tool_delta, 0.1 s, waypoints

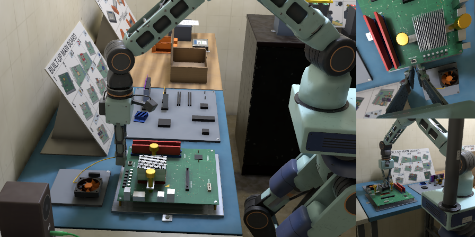R -130 679 1027, -1 100 -1, -3 -1 -100, 10. Base. Camera 727, 2 48 88, 100 -3 0

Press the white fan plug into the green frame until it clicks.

R497501495500502500498 B500500500
